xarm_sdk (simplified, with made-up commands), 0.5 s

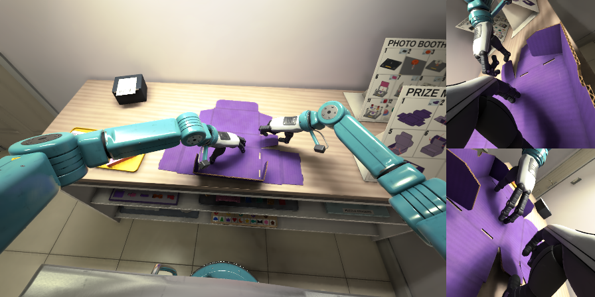R 595 -141 30, 22 13 -97, 22 96 17, 24, tips 17 19 106, 17 74 107, 6 43 75. L 516 18 14, 9 1 -100, -49 87 -4, 96, tips 15 16 121, 21 -106 124, 4 -107 125. Base. Head 5 54. Camera 149 5 563, 58 5 -81, 8 -100 0
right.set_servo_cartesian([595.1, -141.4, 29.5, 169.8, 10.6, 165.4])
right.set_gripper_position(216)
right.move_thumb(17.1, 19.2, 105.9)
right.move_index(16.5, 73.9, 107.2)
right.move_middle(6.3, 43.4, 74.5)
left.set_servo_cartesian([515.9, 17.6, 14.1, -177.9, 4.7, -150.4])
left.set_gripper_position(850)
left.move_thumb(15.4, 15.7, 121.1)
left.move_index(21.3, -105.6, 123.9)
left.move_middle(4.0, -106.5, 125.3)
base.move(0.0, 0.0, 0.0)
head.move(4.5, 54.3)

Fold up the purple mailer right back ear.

right.set_servo_cartesian([594.8, -151.5, 0.2, 169.7, 10.4, 165.3])
right.move_thumb(17.3, 19.0, 106.4)
right.move_index(16.6, 74.1, 107.3)
right.move_middle(6.3, 43.4, 74.8)
left.set_servo_cartesian([513.7, 20.9, -5.0, -177.6, 4.1, -150.2])
left.set_gripper_position(811)
left.move_thumb(19.2, 6.8, 123.0)
left.move_index(21.4, -105.6, 123.8)
left.move_middle(4.0, -100.5, 127.0)
head.move(4.5, 54.4)
